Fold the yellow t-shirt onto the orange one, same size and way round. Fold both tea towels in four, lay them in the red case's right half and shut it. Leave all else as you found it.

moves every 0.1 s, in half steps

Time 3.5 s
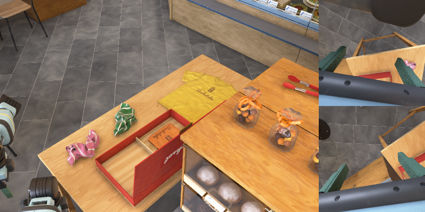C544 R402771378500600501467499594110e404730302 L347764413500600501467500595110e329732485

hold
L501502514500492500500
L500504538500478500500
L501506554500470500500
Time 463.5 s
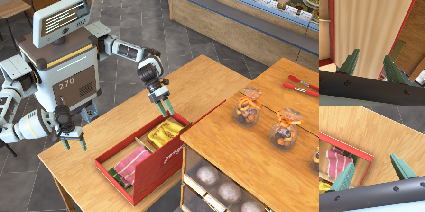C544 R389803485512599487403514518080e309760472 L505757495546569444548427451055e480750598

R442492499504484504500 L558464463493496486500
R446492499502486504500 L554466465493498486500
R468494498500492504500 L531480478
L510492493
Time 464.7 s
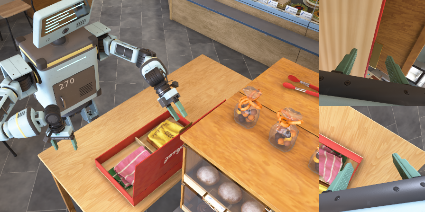C544 R378801485509599490401510509088e299758473 L516752486554562442542421455064e475746590

L513516477
L515518479
L517520481
L517520483
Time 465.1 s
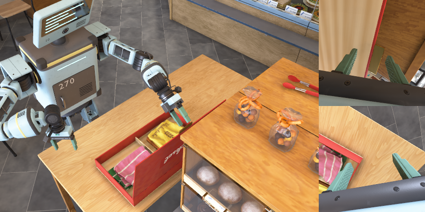C544 R378801485509599489401510509088e299758473 L520757481554562442542421455064e470745585

L517520481
L517520481
L513516487
L506506494
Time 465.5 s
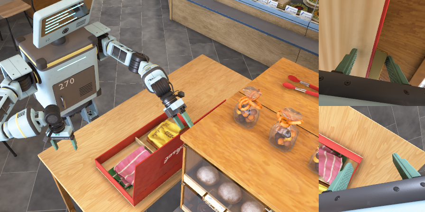C544 R378801484509599490401510509088e299758473 L523761478554562443542421455064e466745580

hold
hold
hold
L496500502
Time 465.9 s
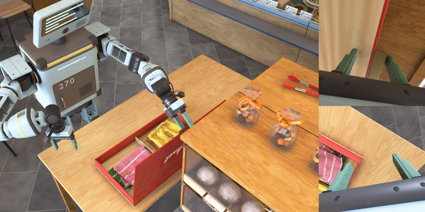C544 R378801485509599490401510509088e299758473 L523760478554561442542421455064e465744579

L492498506500500502496
L492496508
L493494510502500502491
L491496510
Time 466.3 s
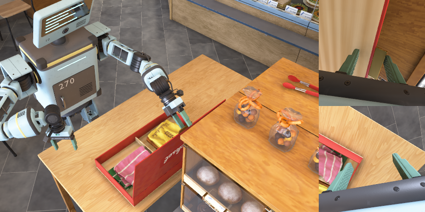C544 R378801484509599490401510509088e299758473 L522759479553562443542422454055e467745581

L489498509502500502494
L487498511502500504500
L483500515506500506495e513496515
L481500517506500506500e513494515
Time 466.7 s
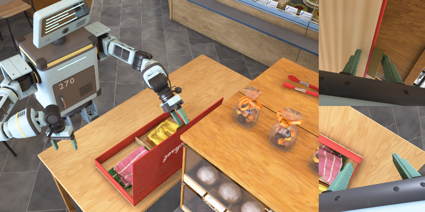C544 R378801485509599490401510509088e299758473 L519758482552564444544424453047e470745584

L481502517506500506494
L479502517508500506500
L479504519508500506496
L479502519508500506500
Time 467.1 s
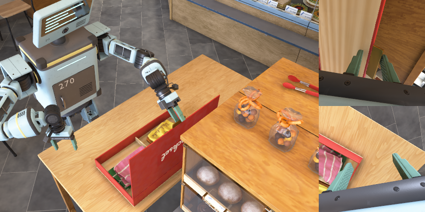C544 R378801485509599490401510509088e299758473 L515757486550568447547427450039e472745587

L479502519506500506495
L477502521506500506500
L475502525506500506496
L473502527506500506500
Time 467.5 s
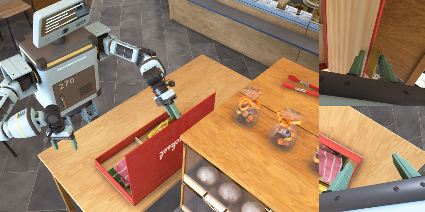C544 R378801485509599490401510509088e299758473 L510756490547572449549430448031e475745590

L470502528506500506497
L468504532506500504500
L464508538504502504497
L462510542
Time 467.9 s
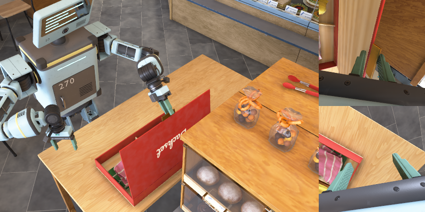C544 R378801484509599490401510509088e299758473 L503757498545575451551433446026e479747595

L462514542502500502497
L457518546
L451524549500500500496
L449528553e522522543
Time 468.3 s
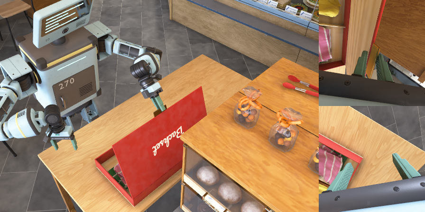C544 R378801484509599490401510509088e299758473 L493761508545574451551433446020e483752603

L453528550500500500500
L472516531
L491504510500500500500
L500500500
hold
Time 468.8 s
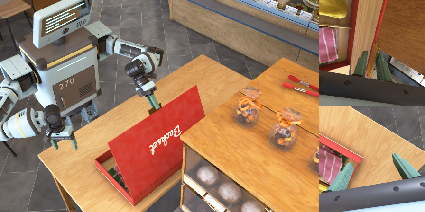C544 R378801484509599489401510509088e299758473 L488764513546574451551433446020e485755609

L498504504
L479516521
L460532542498500498500
L449542551496502496500
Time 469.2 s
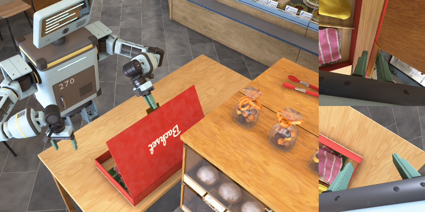C544 R378801484509599490401510509088e299758473 L484767518546573450550432446020e486757612

L451546553494500494500
L455550550494500494500
L455556548494500494500
L460558544494500496500
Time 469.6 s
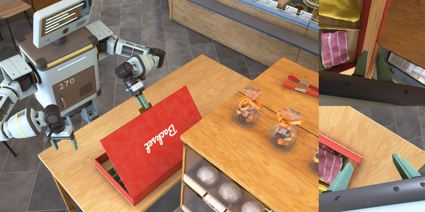C544 R378801484509599490401510509088e299758473 L474778529550569447546427450020e487765620

L460560542494500496500
L464562538494500494500
L466564536492500494500
L468566534494500496500e492534528
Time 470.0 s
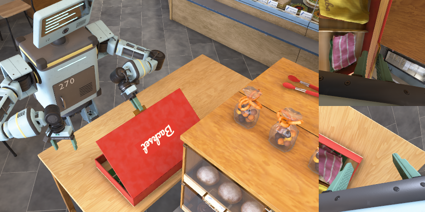C544 R378801484509599490401510509088e299758473 L466791537553563443543423454020e486774626

L470568532494500496500
L474572529492500492500
L475576527490500491500
L477576525492500494500
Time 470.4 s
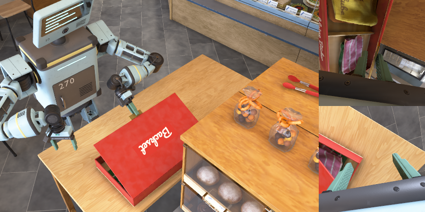C544 R378801485509599490401510509088e299758473 L460807543556557440539418459020e483783632

L481574523494500494500
L485572519494500494500e485534521
L487568515492500494500e485530517
L489562509494500496500
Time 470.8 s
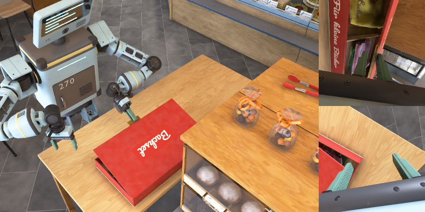C544 R378801485509599490401510509088e299758473 L456823548559550437534414463020e480791637

L494556508496500498500
L496548506498500498500
L496544506498500498500
L496536502496500498500
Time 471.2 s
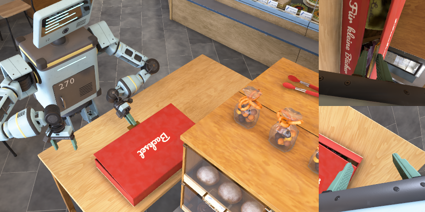C544 R378801484509599489401510509088e299758473 L455834549560548435532412465020e477796639

L498530502496500496500
L500522500
L500514500
L500508500
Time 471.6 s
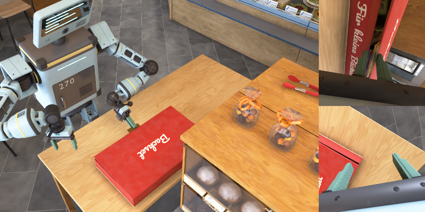C544 R378801485509599489401510509088e299758473 L455838549561545435531411467020e475798640

hold
L500500500
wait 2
L500502500
L500506500
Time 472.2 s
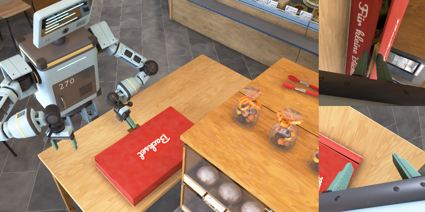C544 R378801485509599490401510509088e299758473 L455839549561545435531411467020e475799640

L500508500
L500508500
L500508500
L500508500
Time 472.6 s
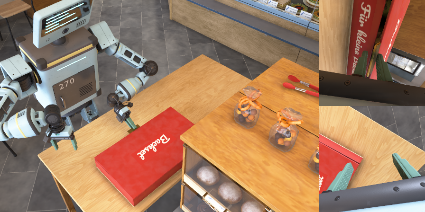C544 R378801485509599490401510509088e299758473 L455841549561545435531411467020e474799640

L502506500
L500506500e502496496
L500506500
L500508500
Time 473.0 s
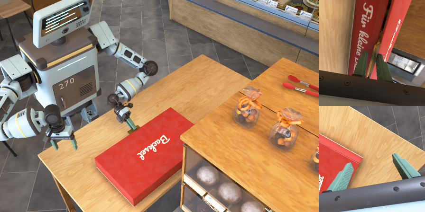C544 R378801484509599489401510509088e299758473 L455842549561545435531411467020e474799639

L500508500
L500506500
L500506500500500502500
L502508500
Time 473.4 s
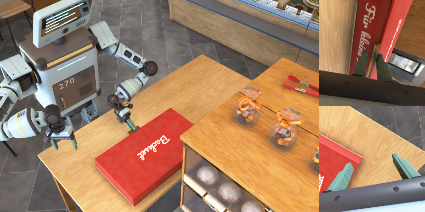C544 R378801485509599489401510509088e299758473 L455843549561545434531411467021e474799640

L502510500
L500500500
hold
hold
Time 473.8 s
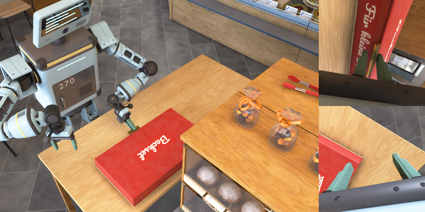C544 R378801484509599490401510509088e299758473 L455843549560545434531411467021e474799640

hold
hold
hold
L498498504500500500508
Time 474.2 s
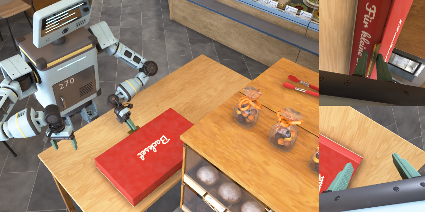C544 R378801485509599490401510509088e299758473 L455843549560546435531411467020e474799640

R500500500500500500503 L496496508500500500517
L493494510
L489492511502500500512
L485488515504500502500
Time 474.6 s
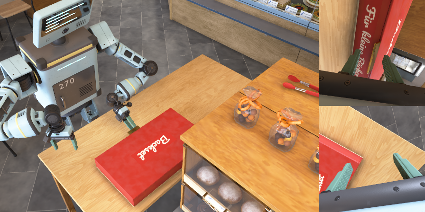C544 R378801485509599489401510509091e299758473 L453842551560546435532411466049e474799641

R500500500500500500504 L481484521508500506511
L477482525508500506500
L479482523510500509509
L483478513515500513500
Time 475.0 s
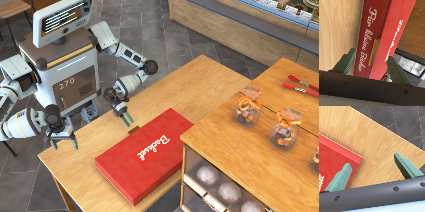C544 R378801485509599489401510509095e299758473 L448838556557555439537416460070e474799642

R500500500500500500504 L490470503519500517509
L492468500521500519500
L492468500523500521509
L492468500523500521500e516474471
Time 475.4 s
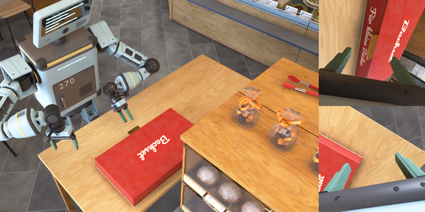C544 R378801485509599489401510509099e299758473 L447831556548572449549430447088e477795639

R500500500500500500505 L492468502523500521506
L490468497523500521500
L492470496523500519505
L494472494523500519500
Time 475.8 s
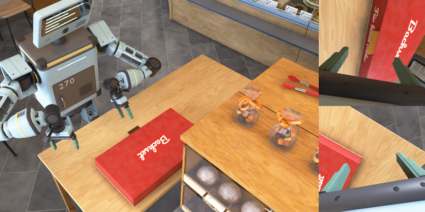C544 R378801485509599489401510509104e299758473 L445825556537584460557446438099e480790632

R500500500500500500504 L492472494523500521506
L492470496523500521500e510468464
L492468496523500519505e516456463
L492468494523500519500e516450465
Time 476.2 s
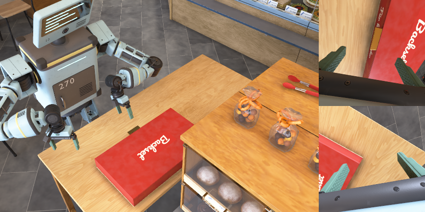C544 R378801485509599489401510509108e299758473 L443817555522595478564469430110e482784624

L492470496521500519500e512454471
L494480498513498513500e507470484
Le502490494
hold
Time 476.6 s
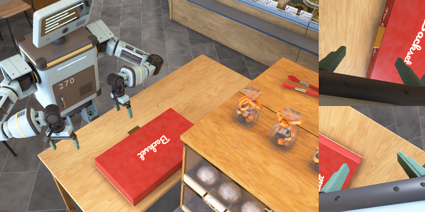C544 R378801485509599489401510509108e299758473 L442813554514598485567479428110e484777620

hold
hold
hold
hold
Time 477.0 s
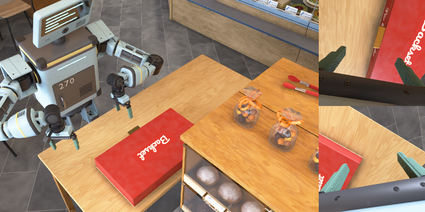C544 R378801485509599489401510509108e299758473 L442814554515598485567479428110e484777620

hold
hold
hold
hold
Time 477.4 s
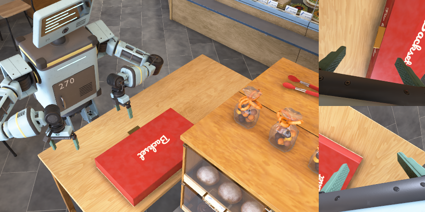C544 R378801485509599489401510509108e299758473 L442814554515598485567479428110e484777620

done
